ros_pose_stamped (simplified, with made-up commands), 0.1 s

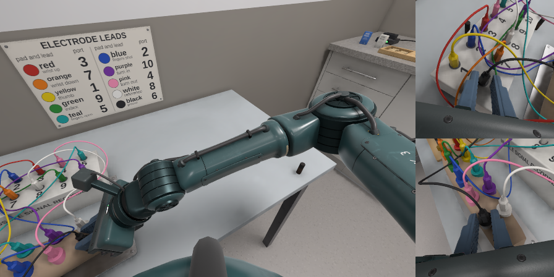R 252 231 106, -13 77 -63, 99 17 1, 20. L 314 506 107, 58 -50 -65, -64 -77 1, 20. Base. Head 0 42. Camera 113 0 484, 74 0 -67, 0 -100 0
right_pose: {position: {x: 0.2522, y: 0.2313, z: 0.1065}, orientation: {x: -0.580, y: -0.691, z: -0.280, w: 0.327}}
right_gripper: {position: 0.0196}
left_pose: {position: {x: 0.3139, y: 0.5062, z: 0.1074}, orientation: {x: 0.853, y: -0.309, z: 0.394, w: 0.148}}
left_gripper: {position: 0.0196}
base: {forward: 0.0000, left: 0.0000, turn_left: 0.000}
head: {pan: 0.001, tilt: 0.734}

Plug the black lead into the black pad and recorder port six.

right_pose: {position: {x: 0.2532, y: 0.2263, z: 0.1175}, orientation: {x: -0.580, y: -0.691, z: -0.281, w: 0.327}}
left_pose: {position: {x: 0.3099, y: 0.5092, z: 0.1173}, orientation: {x: 0.853, y: -0.309, z: 0.394, w: 0.148}}
base: {forward: 0.0001, left: 0.0001, turn_left: 0.000}
